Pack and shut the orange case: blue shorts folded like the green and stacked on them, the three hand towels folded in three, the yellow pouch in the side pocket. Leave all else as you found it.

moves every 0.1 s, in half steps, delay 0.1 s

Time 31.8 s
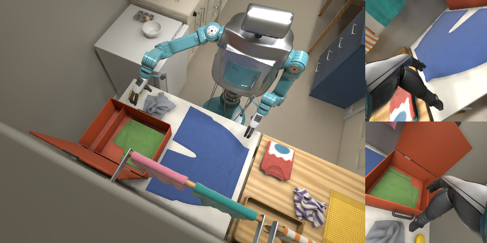C566 R450745396500600500430500428096t515488623i521606624m504606625e476737473 L608789369500600500543500590096t515512623i521394624m504394625e662788424

R530518506500496500500t500501500i500499500m500499500 L500502492t500499500i500501500m500501500e505498489
R561536514500490500500t500506501i500494501m500493500 L501504482t500494501i500506501m500507500e511496480
R577546517500488500500t500511501i500488501m500488500 L501504476t500489501i500511501m500512500e513494474
R576546516500488500500t500515501i500486501m500488500 L499504477t500486501i500514501m500512500e512494476
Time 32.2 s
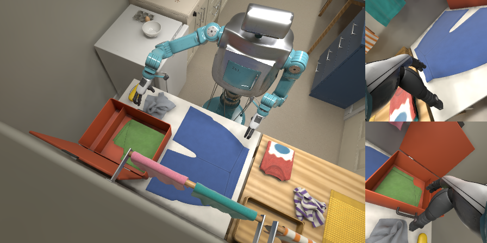C566 R458750398500600499433499425096t515492624i521601625m504602625e477741478 L608789367500600500543500590095t515508624i521398625m504398625e663788420

R576546516501488499500t500513500i500488500m500488500 L499504477t500496500i500505500m500501500e506496479
R576546516501488499500t500502500i500499500m500499500 L499504477t500491501i500505501m500502500e501498484
R576544516501490499500t500509500i500494500m500496500 L499504477t500498500i500501500m500502500e498498487
R574544517500490500500t500504500i500498500 L499504477t500496500i500503500m500505500e498496487
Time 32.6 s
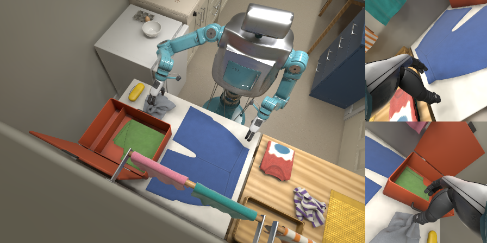C566 R473759401500600500440500420073t515503624i521590626m504592625e480747485 L608790362500600500543500590076t515498625i521408626m504404625e664787417

R576546516501488499500i500496500m500495500 L499506477m500505500
R576546516501488499500i500500499m500499500 L499506477t500492500i500503500m500503500
R576546516501488499500t500511500i500493500m500496500 L499504477t501480499i500511500m500506500
R576546516500488500500t500499500i500499500m500498500 L499504477t500498500i500501500m500501500
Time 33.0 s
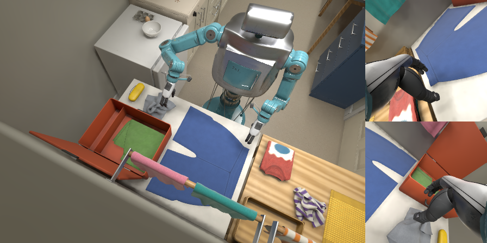C566 R489769404500600500446500416063t515509624i521586625m504588625e482752489 L608791357500600500543500590066t515492625i521412626m504410625e664786414

R576546516500488500500t500498500m500497500 L499504477t499507500i500497500
R576544516500488500500m500499500 L499504477
R576544516501488499500 L499504477
R571546515501490499500 L499506477
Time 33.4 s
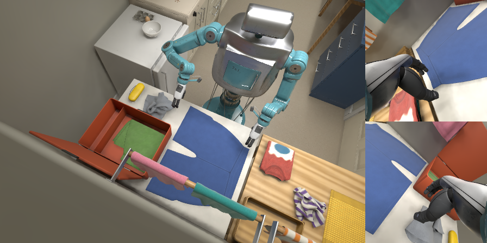C566 R505778408499600500453499411061t515509624i521585625m504586625e487758491 L607792352500600500543500590068t515494625i521411626m504411625e663786412

R556554514 L499516477
R539562511500498500500 L498528479
R530566512 L498534482
R527566512 L498534484
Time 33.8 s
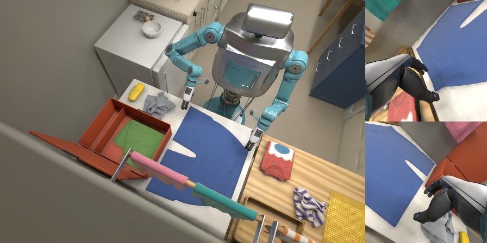C566 R515790410500600500457500410062t515508624i521585625m504586625e492764494 L607796348500600500543500590069t515495625i521411626m504411625e664786411

R529566510 L498532482
R529566510 L498532482
R530566512 L498532482
R527562512 L499532483
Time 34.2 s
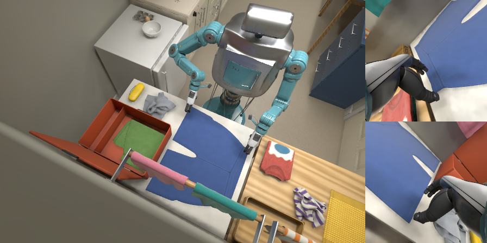C566 R521803413500600500457500410062t515508624i521585625m504586625e498768499 L607803344500600500543500590069t515495625i521411626m504411625e664786412

R517540508 L500520489
hold
R500502500
hold
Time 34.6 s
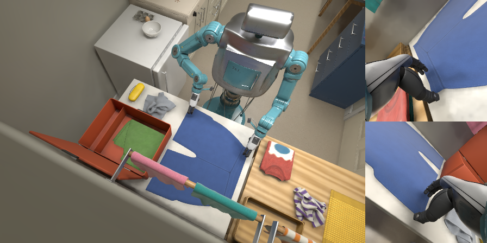C566 R524810414500600500457500410062t515508624i521585625m504586625e500770500 L607806342500600500543500590069t515495625i521411626m504411625e664786412

hold
hold
R501510499 L500516500
R504518498 L500532500
R506524497 L500540500
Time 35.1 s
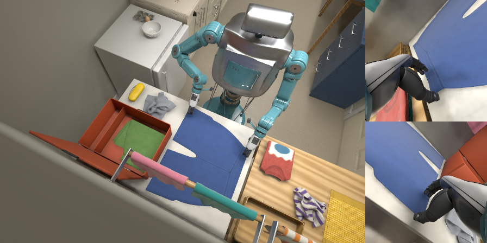C566 R525812414500600500457500410062t515508624i521585625m504586625e501771501 L607809342500600500543500590069t515495625i521411626m504411625e665786413

R506524497 L500538500
R504520498 L500530500
R503512500 L500518500
R500508500 L500512500
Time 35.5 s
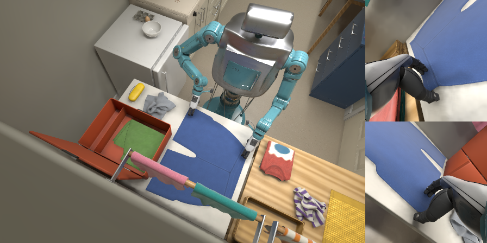C566 R525816413500600500457500410062t515508624i521585625m504586625e502772501 L607816342500600500543500590069t515495625i521411626m504411625e665786415

R500508500 L500512500
R500506500
hold
Li500500499
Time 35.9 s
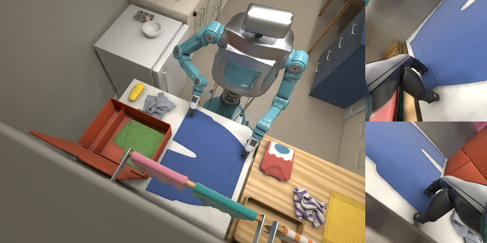C566 R525817413500600500457499410062t515508624i521585625m504585625e503772501 L606816342500600499543501590069t515495625i521411625m504411625e665786416

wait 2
Rt500505500i500495500m500495500 Lt501497499i500505500m500505500
Li500507500
Rt500505500i500495500 Lt500496500
Rt500504500i500495500m500495500 Lt500494500i500506500m500505500
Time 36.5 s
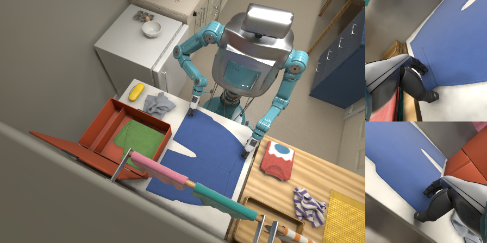C566 R525817413500600499457499410054t515513624i521581625m504582625e503772501 L606817342500600499543501590062t515492624i521415625m504415625e665786416

Rt500504500i500495500m500495500 Lt500494500i500506500m500505500
Rt500504500i500495500 Lt500495500
Rt500504500i500495500m500495500 Lt500496500i500505500m500505500
Rt500504500i500495500m500495500 Lt500496500i500505500
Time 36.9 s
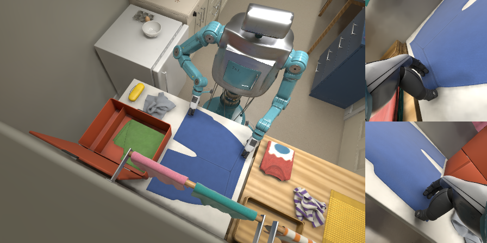C566 R526817413500600499457499410045t515517625i521577626m504577625e503772501 L606817342500600499543501590052t515487624i521420625m504419625e665786416

Rt500504500i500495500 Lt500496500i500505500m500504500
Rt500504500i500495500m500495500 Lt500496500i500505500m500504500
Rt500504500i500494500 Lt500496500i500505500m500504500
Rt500504500i500494500m500496500 Lm500504500
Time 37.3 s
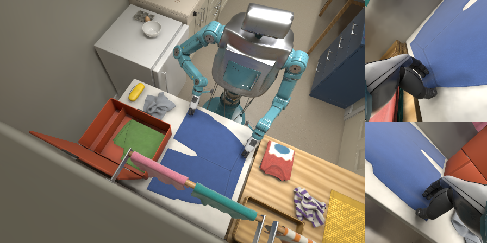C566 R526817413500600499457499410036t516521625i521572626m504573625e503772501 L606816342499600499543501590043t515482624i521424625m504424625e665786416

Rt500505500i500494500m500495500 Lt500496500i500504500m500504500
Rt500505500i500494500 Lt500496500i500504500m500504500
Rt499505500i500493500m500495501 Li500504500m500504500
Rt499505499i500493499m500495500 Lt500496500i500504500m500504500
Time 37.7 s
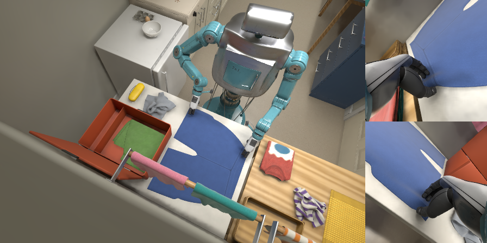C566 R526817413500600499457499410027t516526625i521567626m504568625e503772501 L606816342499600499543501590036t516479624i521427625m504428625e665786415

Rt500505500i500492499m500495500 Li500504500m500504500
Rt500505500i500493500m500494500 Lt499496500i500504500m500504500
Ri500494500m500495500 Lt499496500i500504500m500504500
Rt500505500i500493500m500495500 Lt499496500i500504500m500504500
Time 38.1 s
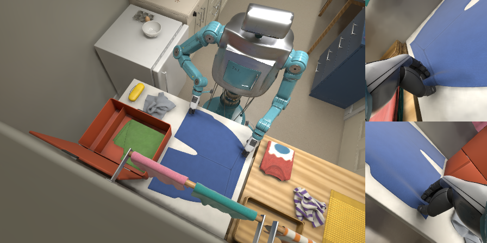C566 R526817413500600499457499410015t515531625i521560626m504561626e503772501 L606816342499600499543501590029t515475624i521431625m505431625e665786415

Rt500505500i500492499m500495500 Lt500496500i500504500m500504500
Rt500506500i500492499m500495500 Lt500495500i500504500m500504500
Rt500506500i500492499m500495500 Lt500495500i500504500m500504500
Rt500507499i499497499m500494499 Lt500495500i500504500m500504500
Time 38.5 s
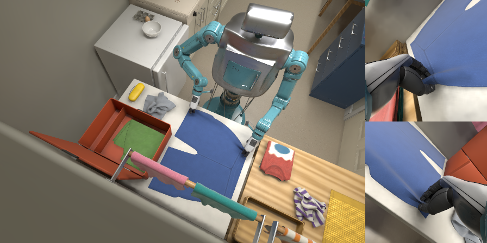C566 R526816413500600499457499410007t515534625i522555627m504557626e503772501 L606816342499600499543501590020t516471625i521435625m505435625e665786415

Rt500503499m500493499 Lt500495500i500505500m500504500
Rt500509497i499493497m500496498 Lt500495500i500505500m500504500
Rt502520493i499485495m500494496 Lt499495500i500505500m499504500
Rt503529488i498479491m500492495 Lt499494500i500505500m499504500
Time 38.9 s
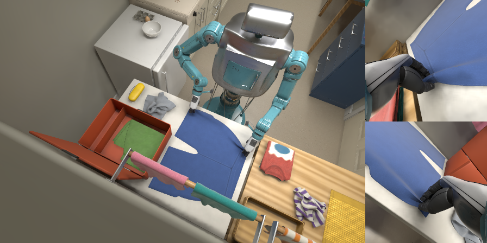C566 R526816413500600500457499410002t515536625i522553626m504554625e503772501 L606816342499600499543501590011t516466625i521440626m504440625e665786415

Rt503532486i497477490m501490495 L501506501t499494499i500506500m500505500
Lt500493499i500506499m500505500
Lt500493499i500507499m500505500
Rt503531485 Lt500498500m500505500
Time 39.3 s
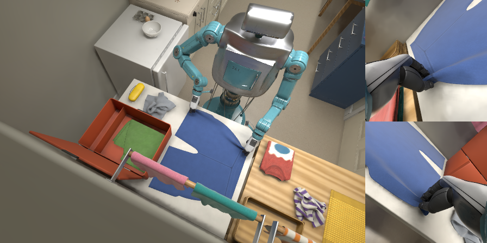C566 R526816413500600499457499410000t516538625i522552626m505553625e503772501 L606816342499600499543501590005t515464625i522444626m504444626e665786415

Lt500496499i499502500m500501500
Lt501483495i499509497m500505498
Lt502472489i498516493m501508496
Lt504465484i498521490m501512494
hold
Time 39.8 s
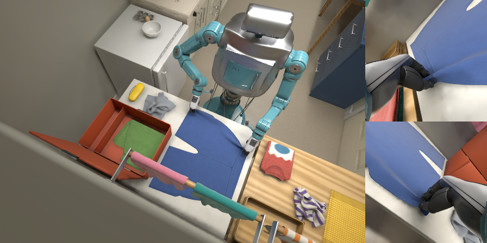C566 R526816413500600499457499410000t516538625i522552626m505553625e503772501 L606816342499600499543501590002t515462625i521446626m505445626e665786415

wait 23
R500498503 L503498503
R500486503 L504490504
R500476500 L504482501
R500472500 L504478501
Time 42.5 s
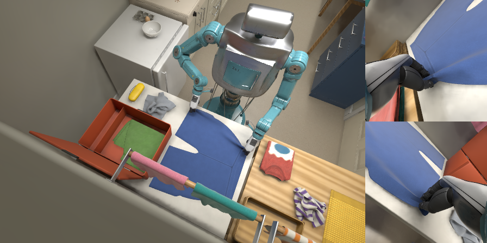C566 R526814413500600500457500410000t516538625i522552626m505553625e502772500 L607814343500600500543500590002t515462625i521446626m505445626e665786415

R503470500e488492492 L504480501
R504470501e488494492 L504482504
R504470501 L506484505
R503472503 L506484505
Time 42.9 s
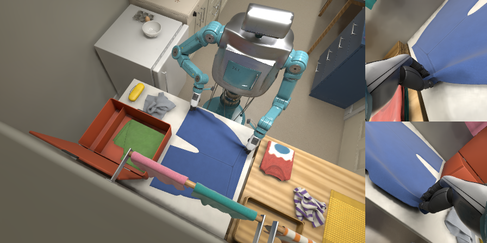C566 R526807413500600500457500410000t516538625i522552626m505553625e500771499 L608810343500600500543500590002t515462625i521446626m505445626e666786415

R504470501 L507484504
R504470501 L506484505
R504470501 L506484505
R504470501 L506484505
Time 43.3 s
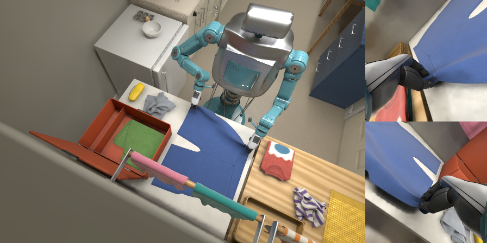C566 R527801414500600500457500410000t516538625i522552626m505553625e500771497 L609807344500600500543500590002t515462625i521446626m505445626e667786414

R503474500 L506484505
R501482499 L506486505
L503490503
L501496501
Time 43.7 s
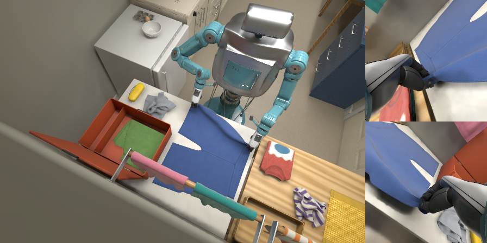C566 R528797414500600500457500410000t516538625i522552626m505553625e500771494 L610804345500600500543500590002t515462625i521446626m505445626e667786414

hold
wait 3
B492500500
B477500500
B461500500
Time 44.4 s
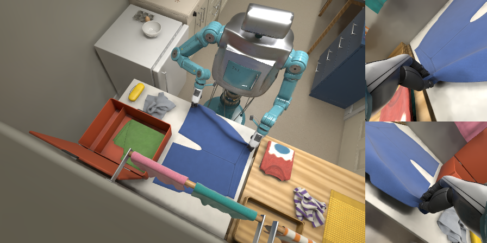C566 R528798415500600501457500410000t516538625i522552626m505553625e501771498 L610805347500600500543500590002t515462625i521446626m505445626e669786418

B452500500
B452501500
B461501500
B476500500
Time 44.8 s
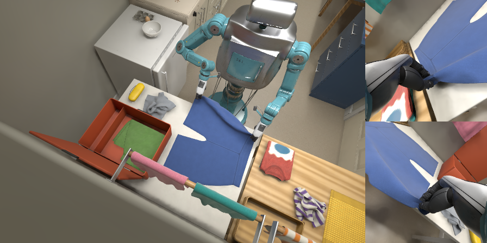C566 R537797434500600500457500410000t516538625i522552626m505553625e510771516 L620804365500600500543500590002t515462625i521446626m505445626e678786435

hold
hold
hold
hold
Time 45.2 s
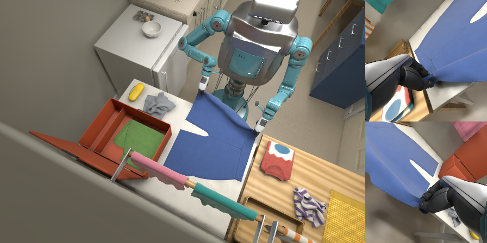C566 R539798436500600500457500410000t516538625i522552626m505553625e511771518 L621804368500600500543500590002t515462625i521446626m505445625e678786437

hold
hold
hold
hold
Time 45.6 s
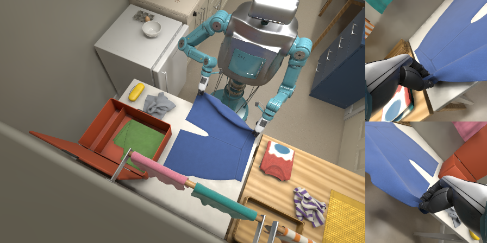C566 R539797437500600500457500410000t516538625i522552626m505553625e511771518 L621804368500600500543500590002t515462625i521446626m505445625e678786437

R495478487 L497488494
R489456473 L494480486
R486444468 L492474479
R486444471 L492476479
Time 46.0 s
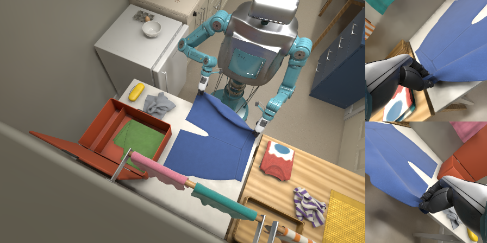C566 R537792433500600500457500410000t516538625i522552626m505553625e510771511 L620802367500600500543500590002t515462625i521446626m505445625e676785434

R488442475 L492474482
R488444472 L491476483
R485448467 L489476479
R483454462 L489478476
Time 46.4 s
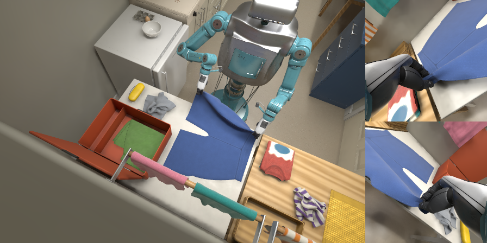C566 R535780427500600500457500410000t516538625i522552626m505553625e509769499 L618796363500600500543500590002t515462625i521446626m505445625e673784428

R480458460 L491480475
R482458458e488476451 L491480475
R482458458e476462453 L489480476
R482458458e465448459 L489480476
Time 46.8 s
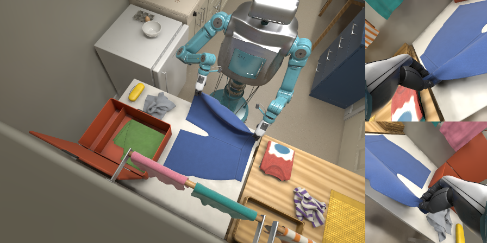C566 R531771419500600500457500410000t516538625i522552626m505553625e506764488 L616792358500600500543500590002t515462625i521446626m505445626e670781423

R480458460e462440464 L488480475
R480458460e466440469 L488480475
R479466458e481456471 L488486475
R477476454 L488490475
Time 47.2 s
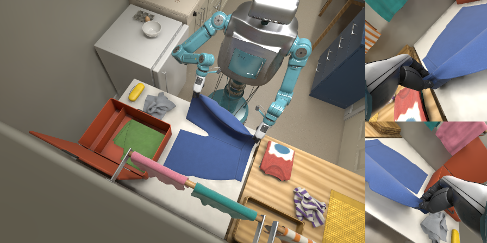C566 R527763410500600501457500410000t516538625i522552626m505553625e500753481 L614788353500600500543500590002t515462625i521446626m505445626e666778418

R477480451 L488492472
R479482450 L488492472
R477482451 L488492472
R477482451 L486492474
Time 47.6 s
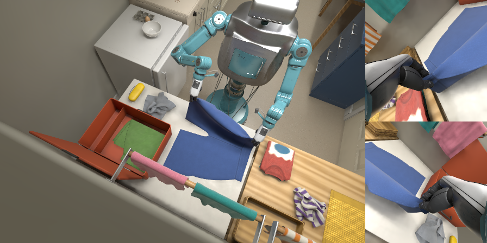C566 R522759400500600501457501410000t516538625i522552626m505553625e501749474 L611787347500600500543500590002t515462625i521446626m505445626e663776413

R477480451 L486492474e496484475
R477484451 L488492472e506480470
R476492447 L489498473e503482476
R475502444 L488502475e494486483
